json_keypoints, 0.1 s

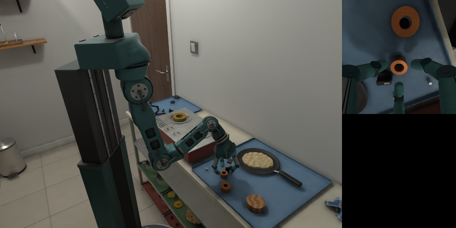R 402 130 50, 0 0 -100, -96 28 0, 48, tips 0 -32 152, 28 16 152, -28 16 152. Base. Camera 394 -732 789, -23 86 -46, 97 22 -7
{"arm": {"points": [402.0, 130.1, 169.9, 434.7, 120.8, 50.0, 369.9, 140.1, 49.9], "thumb": [0.0, -32.0, 152.1], "index": [28.2, 16.3, 152.0], "middle": [-27.6, 15.9, 152.0]}, "base": [0.0, 0.0, 0.000]}

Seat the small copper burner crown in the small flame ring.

{"arm": {"points": [401.7, 130.1, 156.3, 434.8, 120.8, 36.4, 369.4, 140.3, 36.2], "thumb": [0.0, -32.3, 152.2], "index": [28.4, 16.6, 152.1], "middle": [-27.8, 16.3, 152.1]}, "base": [0.1, 0.0, 0.000]}
